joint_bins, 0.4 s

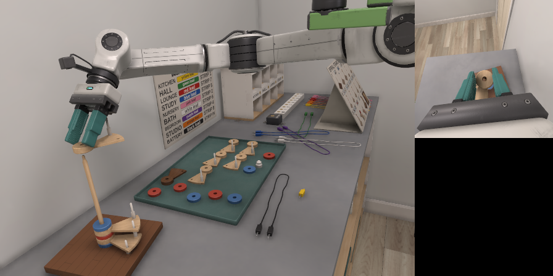R joints 18 82 -82 62 -64 68 -59, 902 314 290, -8 69 -72, 99 11 0, 38. Torso joints 406. Base. Camera 351 672 509, 51 -77 -38, -85 -51 -10

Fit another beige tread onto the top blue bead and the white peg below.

126 128 128 127 128 127 129 81 128 128 128 128
